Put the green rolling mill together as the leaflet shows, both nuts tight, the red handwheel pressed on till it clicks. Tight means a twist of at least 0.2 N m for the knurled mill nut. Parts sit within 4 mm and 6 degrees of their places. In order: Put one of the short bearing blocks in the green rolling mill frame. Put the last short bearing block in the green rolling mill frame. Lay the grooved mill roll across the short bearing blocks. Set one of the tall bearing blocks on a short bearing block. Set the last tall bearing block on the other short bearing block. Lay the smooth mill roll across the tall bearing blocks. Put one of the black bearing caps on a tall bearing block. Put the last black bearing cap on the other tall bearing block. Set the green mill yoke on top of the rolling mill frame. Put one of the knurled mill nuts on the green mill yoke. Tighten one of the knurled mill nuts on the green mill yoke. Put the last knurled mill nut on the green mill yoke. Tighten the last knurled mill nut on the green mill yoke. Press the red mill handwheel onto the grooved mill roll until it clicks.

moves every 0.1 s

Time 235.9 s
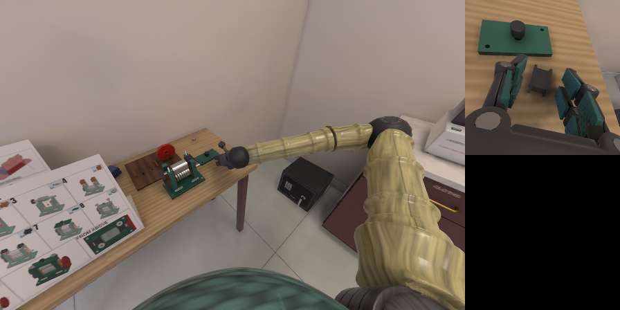C540 R487636400468565569591500542054e622569355

hold
R499500500500500500465
hold
hold
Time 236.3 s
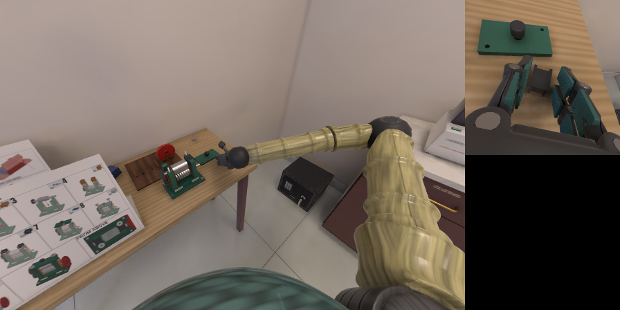C540 R487636400468565569591500542029e622569355

hold
hold
hold
R500488499
R500475499
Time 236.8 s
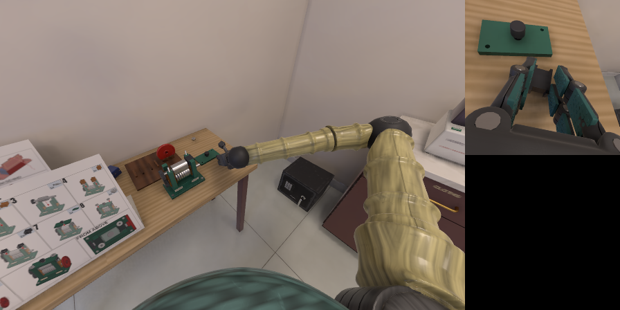C540 R487635400468565569591500542029e622568355

R499462499500498500500
R497454497500496500500e508479492
R493449494500496500500
R488449490500496500500
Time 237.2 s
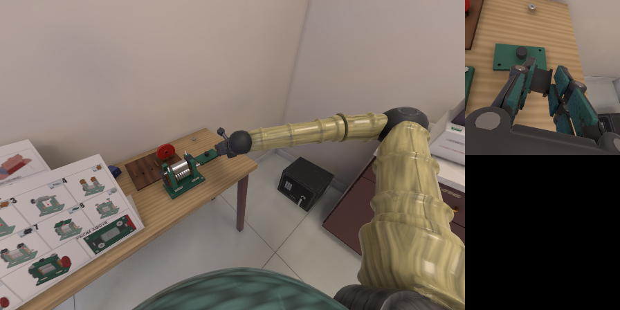C540 R487619399465565568589500546029e624559352

R480453484500496500500
R473458479501496500500
R469465475501496500500
R465471471500495500500e472480511
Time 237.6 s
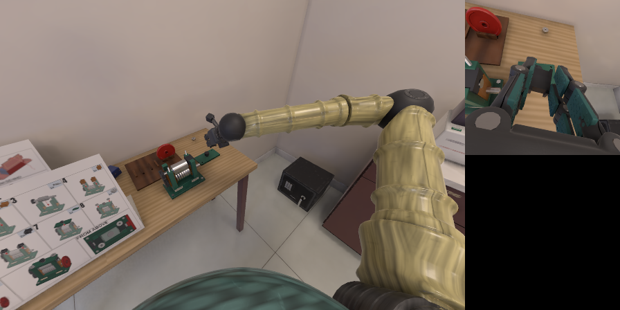C540 R476598390461565566586500551029e617547354

R463477469500495500500e468484513
R461481468500496500500
R459484467500496501500
R459487466500496500500
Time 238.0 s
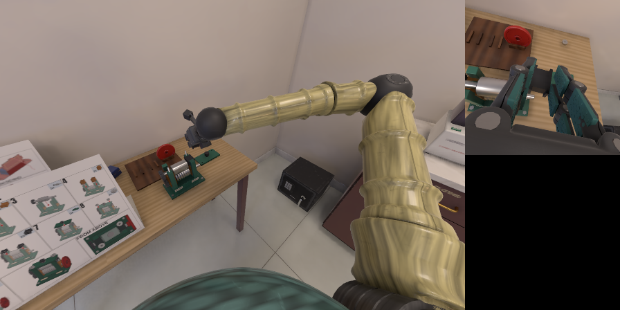C540 R459590377457565563582500557029e602539360

R459492466500495500500
R460497466500495500500
R462506468500496500500e455497512
R466515472500496501500
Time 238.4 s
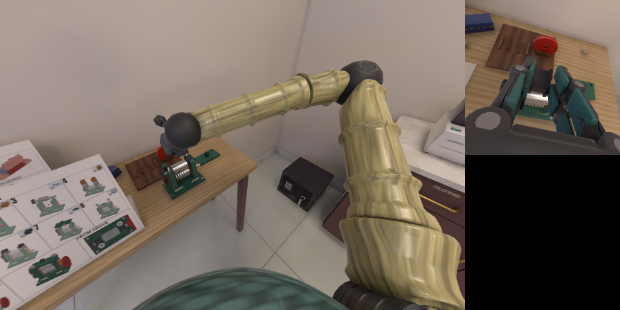C540 R442589362453565560579499562029e582534365

R478523483500496501500
R492525493
R499521498
R500514499499499500500
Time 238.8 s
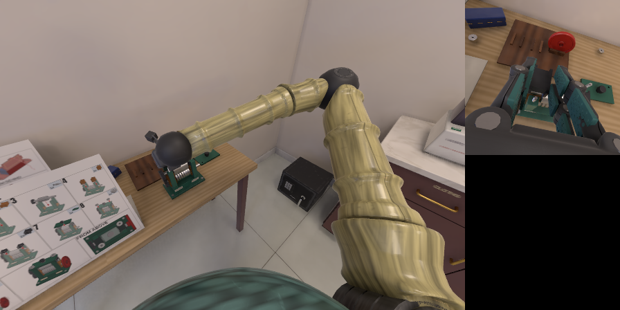C540 R436598357451564558576500565029e574539368

R500507499
hold
hold
hold
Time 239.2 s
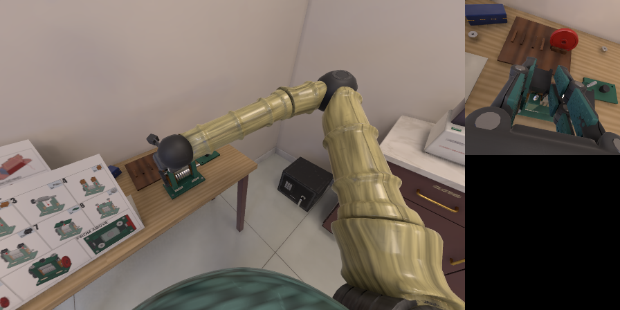C540 R436600357450565557576500565029e574540368

R500502500501500500500
R501504500
R501505500
R500505500
